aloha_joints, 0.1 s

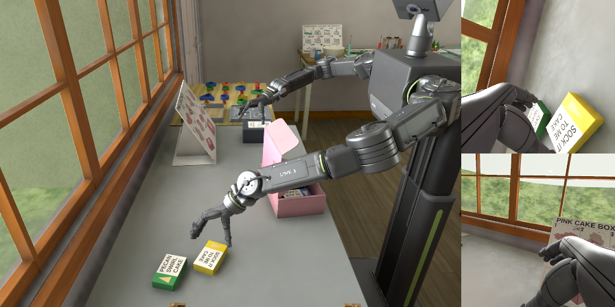R joints 52 68 -67 109 65 -17 50, 554 -198 197, 21 64 -74, 95 6 31, 81, tips 13 -10 103, 17 89 104, 3 89 105, -11 91 103, -24 88 86. L joints 84 44 -114 63 61 -28 17, 680 374 78, 15 39 -91, -93 37 0, 81, tips 13 11 103, 18 -89 104, 3 -90 105, -10 -90 102, -23 -86 87. Torso joints 812. Base. Camera 601 1036 706, 3 -88 -48, -100 -3 -2
[1.465, 0.762, -1.996, 1.093, 1.058, -0.482, 0.294, 1.00, 0.013, 0.011, 0.103, 0.018, -0.089, 0.104, 0.003, -0.090, 0.105, -0.010, -0.090, 0.102, -0.023, -0.086, 0.087, 0.914, 1.194, -1.170, 1.907, 1.133, -0.290, 0.868, 1.00, 0.013, -0.010, 0.103, 0.017, 0.089, 0.104, 0.003, 0.089, 0.105, -0.011, 0.091, 0.103, -0.024, 0.088, 0.086, 0.812, 0.000, 0.000, 0.000]

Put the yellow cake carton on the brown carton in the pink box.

[1.453, 0.752, -1.995, 1.074, 1.057, -0.472, 0.293, 1.00, 0.013, 0.008, 0.104, 0.018, -0.086, 0.105, 0.003, -0.087, 0.105, -0.010, -0.088, 0.102, -0.023, -0.085, 0.087, 0.915, 1.192, -1.172, 1.905, 1.134, -0.290, 0.866, 1.00, 0.013, -0.011, 0.104, 0.017, 0.089, 0.104, 0.003, 0.089, 0.105, -0.010, 0.090, 0.103, -0.023, 0.088, 0.085, 0.812, 0.000, 0.000, 0.000]
